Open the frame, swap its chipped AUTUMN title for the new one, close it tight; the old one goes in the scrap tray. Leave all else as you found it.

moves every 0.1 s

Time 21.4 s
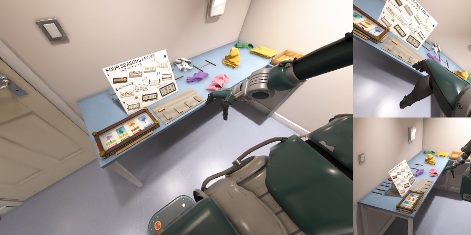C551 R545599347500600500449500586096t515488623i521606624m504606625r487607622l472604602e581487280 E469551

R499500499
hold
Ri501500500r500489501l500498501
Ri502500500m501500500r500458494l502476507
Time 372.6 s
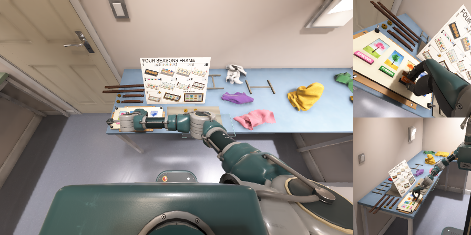C562 R443666335505600500501500600007t515534625i524557626m507557625r490543556l478541551e524605300 E500562

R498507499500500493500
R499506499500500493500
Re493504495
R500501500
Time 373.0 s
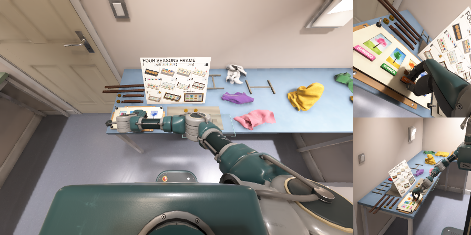C562 R444668335512599499501501600007t515534625i524557626m507557625r490543556l478541551e520605299 E500562

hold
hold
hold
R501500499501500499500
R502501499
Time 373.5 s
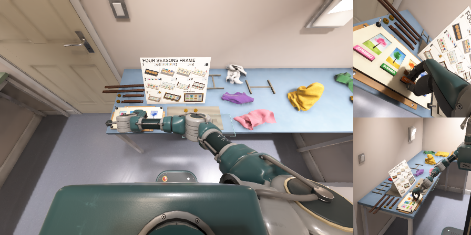C562 R444668335513599500501500600007t515534625i524557626m507557625r490543556l478541551e519606298 E500562

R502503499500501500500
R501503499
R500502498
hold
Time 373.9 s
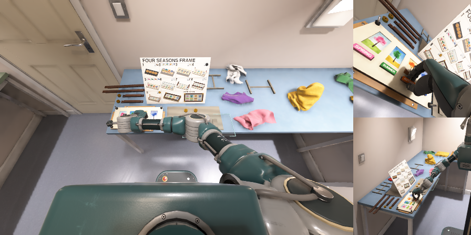C562 R444669335513599500502500600007t515534625i524557626m507557625r490543556l478541551e519606298 E500562

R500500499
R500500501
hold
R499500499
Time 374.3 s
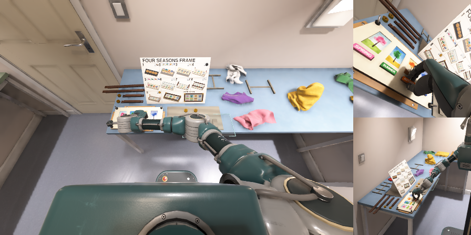C562 R444670335513599500502500600007t515534625i524556626m507557625r490543556l478541551e519606298 E500562

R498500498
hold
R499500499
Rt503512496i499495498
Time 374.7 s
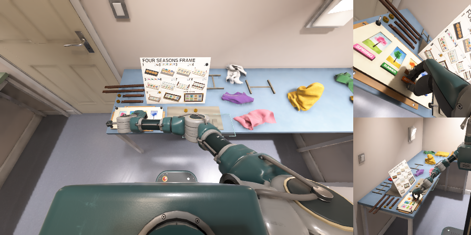C562 R444670335513599500502500600007t515534625i524556626m507557625r490543556l478541551e519606298 E500562

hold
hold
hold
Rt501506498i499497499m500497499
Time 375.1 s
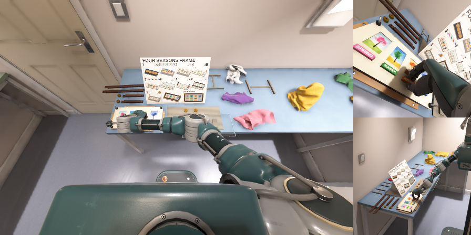C562 R443670335513599500502500600007t516535624i524557626m507557625r490543556l478541551e519606298 E500562

Rt499500500i500499500m500499500
Rt500499500i500501500m500501500
Rt500499500i500502500m500502500
Rt501499500i500503500m500503500
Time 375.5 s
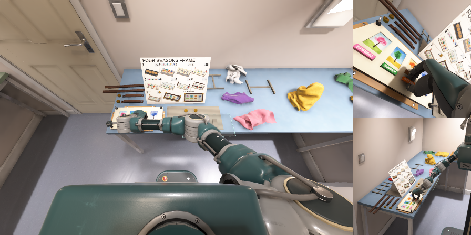C562 R443670335513599500502500600010t515532625i524557626m507558626r490543556l478541551e519606298 E500562

Rt501498500i500504500m500503500
Rt500494500i500510500m500507500r500498504l500500502
Rt499496500i500510500r500499503l500499503
Ri499509500r500498507l501498506
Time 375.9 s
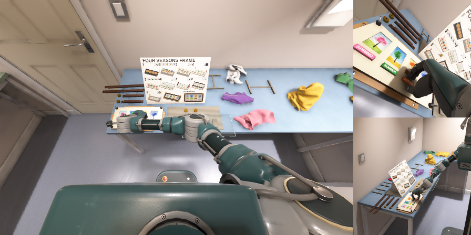C562 R443670335513599500502500600022t515528625i524566625m507565626r490542558l478541553e519606298 E500562

Ri499504500r500500504
Ri500498500r500500504l500500503
Rr500500502l500500502
R500496499500499502500i500497500r500500502l500500502
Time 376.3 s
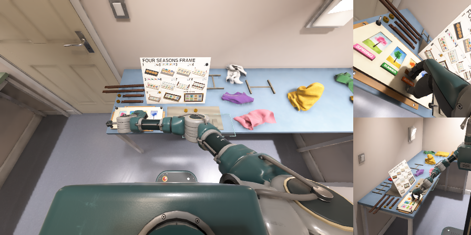C562 R443670335513599500502500600024t515527625i524567625m507566626r490541563l478540558e519606298 E500562

R501490499500499505500
R502486499500499507500i500499500r500499501
R502486499500499508500r500499501
R501489499500499507500
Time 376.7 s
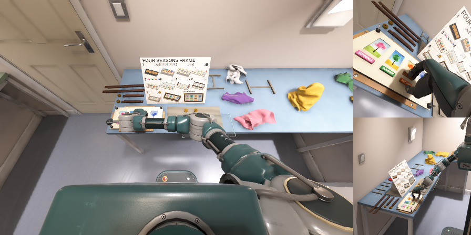C562 R443665335503600500500500600023t515527625i524566625m507566626r490541565l478540559e525606299 E500562

R501494499r500500501
Rr500500501
hold
hold
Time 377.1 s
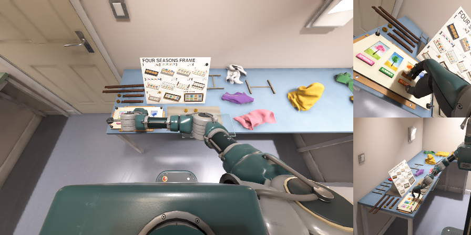C562 R444663335500600500500500600023t515527625i524566625m507566626r490540566l478540559e527607299 E500562

R500492499t500497500i500504500m499503500
R501484499500499500500
R507481498500495500500i500503500
R515482496499489499500
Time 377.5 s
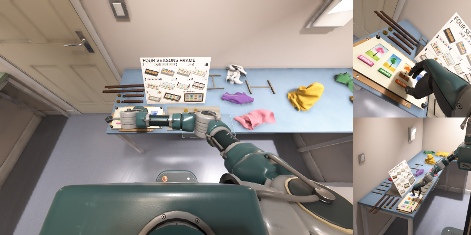C562 R446657334500600499494501600029t515525625i524569625m506569626r490540566l478540559e529605301 E500562

R528486495498480498500
R537491493498472498500
R543493491497468498500e564480510
R544492490497467497500
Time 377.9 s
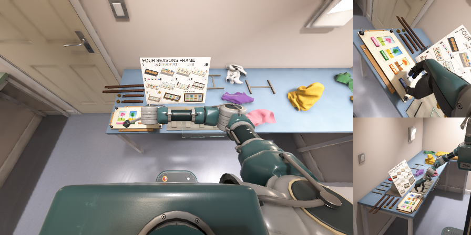C562 R462653331504600497454505589030t515524625i524569625m506569626r490540566l478540559e551600305 E500562

R544492491497466497500
R543493491496466497500
R543492492496467498500
R543492491496467498500
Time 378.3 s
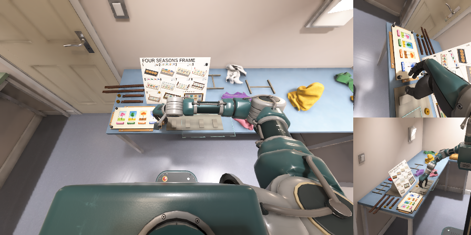C562 R481649328510599496417511555030t515524625i524569625m506569626r490540566l478540559e575587305 E500562

R543493491497467497500e538459497
R542494492498467496500e531462496
R542494492499467494500
R542495492501467493500
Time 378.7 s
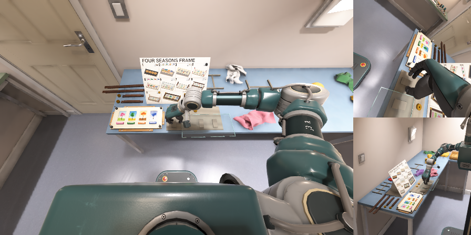C562 R500646324518598501402517509030t515524625i524569625m506569626r490540566l478540559e589572303 E500562

R542496492502467492500
R542497491502468492500
R542496491503468492500
R542496491503467492500
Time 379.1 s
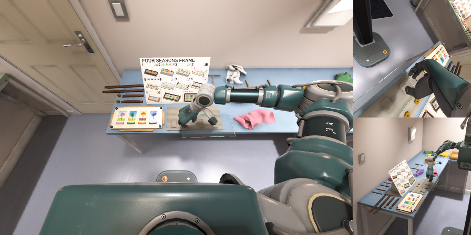C562 R519644321524596517411528464030t515524625i524569625m506569626r490540566l478540559e597564298 E500562

R543496491503467491500
R543497491503467491500
R541498490502468491500e514486487
R538501488504469491500
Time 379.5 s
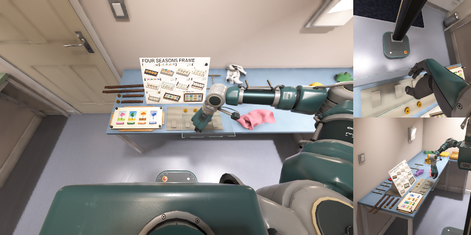C562 R537643318522592533442539429030t515524625i524569625m506569626r490540566l478540559e604559292 E500562

R529506486511473490500
R519512483518477489500
R511516480523481489500
R507518479525483490500
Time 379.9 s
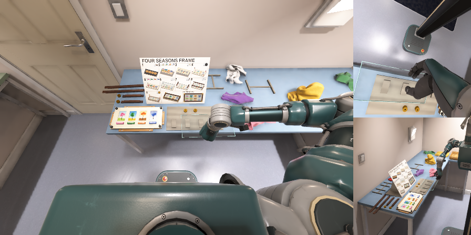C562 R545648312520575564475567430030t515524625i524569625m506569626r490540566l478540559e608560286 E500562

R505519479525483490500
R505520479525483491500
R505521479526483491500e503536479
R505522480526483491500e504541469
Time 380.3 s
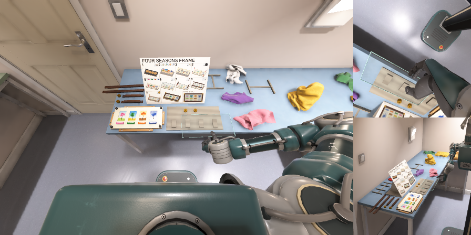C562 R547656304508543590501590457030t515524625i524569625m506569626r490540566l478540559e609572280 E500562

R505521484523486492500e504536467
R504521489519490494500e500528475
R502524495515494496500
R500526500512497499500
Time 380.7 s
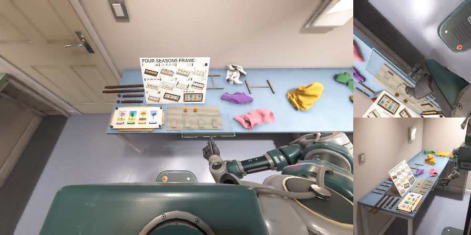C562 R548665302498517598513598483030t515524625i524569625m506569626r490540566l478540559e608586271 E500562

R499524502510499500500e491521495
R499520502508500500500e493518491
R500512500505500500500e497511492
R500505499e499504496
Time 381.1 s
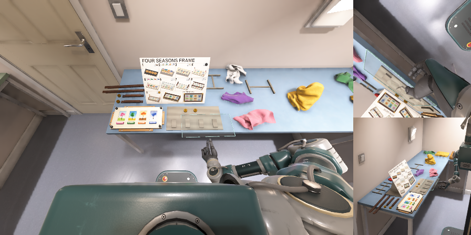C562 R548672302497507600513599494030t515524625i524569625m506569626r490540566l478540559e605594268 E500562

R499502500
hold
hold
hold
R499499504
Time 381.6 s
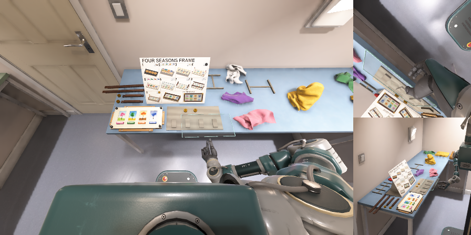C562 R548672303497507600512599493030t515524625i524569625m506569626r490540566l478540559e605594268 E500562

R499499510
R499499513
R499499513
R499499513
